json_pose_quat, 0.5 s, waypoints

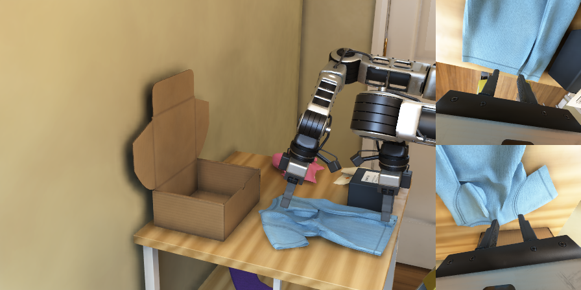R 485 -77 74, 25 -5 -97, 18 98 0, 41. L 240 -48 60, 0 0 -100, -34 -94 0, 39. Base. Camera 557 1135 652, 8 -94 -34, -100 -8 0
{"right": {"position": [0.485, -0.077, 0.074], "rotation": [0.129, 0.087, 0.988, -0.012], "gripper": 0.041}, "left": {"position": [0.240, -0.048, 0.060], "rotation": [0.000, -0.985, 0.171, -0.001], "gripper": 0.039}, "base": [0.000, 0.000, 0.000]}

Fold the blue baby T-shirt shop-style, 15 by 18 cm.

{"right": {"position": [0.495, -0.021, 0.077], "rotation": [0.099, 0.075, 0.992, -0.009], "gripper": 0.037}, "left": {"position": [0.265, 0.005, 0.068], "rotation": [0.002, -0.985, 0.171, 0.002], "gripper": 0.031}}
